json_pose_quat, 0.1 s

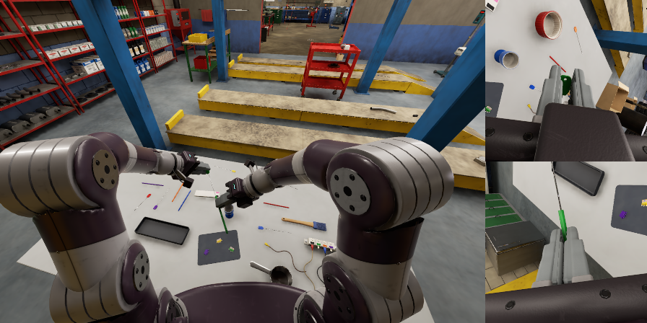R 354 61 319, 6 74 -67, 26 -66 -71, 5. L 501 131 328, 51 -54 -67, 20 -68 70, 14. Base. Camera 25 -1 811, 73 -2 -69, -3 -100 0
{"right": {"position": [0.354, 0.061, 0.319], "rotation": [0.399, -0.907, -0.110, -0.079], "gripper": 0.005}, "left": {"position": [0.501, 0.131, 0.328], "rotation": [0.349, 0.893, 0.193, 0.207], "gripper": 0.014}, "base": [0.000, 0.000, 0.000]}

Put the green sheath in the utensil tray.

{"right": {"position": [0.354, 0.060, 0.320], "rotation": [0.398, -0.908, -0.106, -0.081], "gripper": 0.000}, "left": {"position": [0.478, 0.123, 0.327], "rotation": [0.349, 0.894, 0.193, 0.207], "gripper": 0.000}}
